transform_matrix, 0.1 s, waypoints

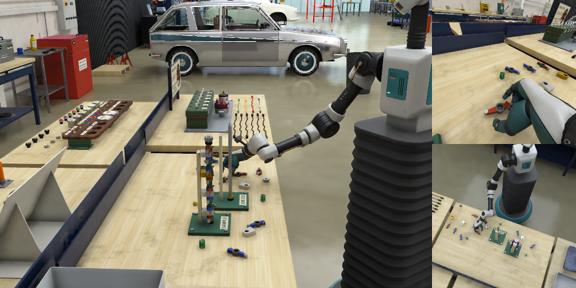R 462 -576 788, 50 0 -87, -1 -100 0, 32, tips 15 14 124, 15 79 126, 7 43 74, -10 40 66, -21 39 59. Base. Camera 1461 1056 1587, -47 -82 -32, -86 51 -1
matrix: 0.867 -0.009 0.499 0.462 -0.007 -1.000 -0.005 -0.576 0.499 0.001 -0.867 0.788; gripper: 0.032; thumb: 0.015 0.014 0.124; index: 0.015 0.079 0.126; middle: 0.007 0.043 0.074; ring: -0.010 0.040 0.066; little: -0.021 0.039 0.059
base: 0.000 0.000 0.000

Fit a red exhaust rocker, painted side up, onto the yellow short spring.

matrix: 0.867 -0.001 0.499 0.465 0.000 -1.000 -0.002 -0.580 0.499 0.002 -0.867 0.782; gripper: 0.027; thumb: 0.015 0.019 0.124; index: 0.015 0.074 0.126; middle: 0.007 0.044 0.073; ring: -0.010 0.041 0.064; little: -0.022 0.040 0.058
base: 0.000 0.000 0.001
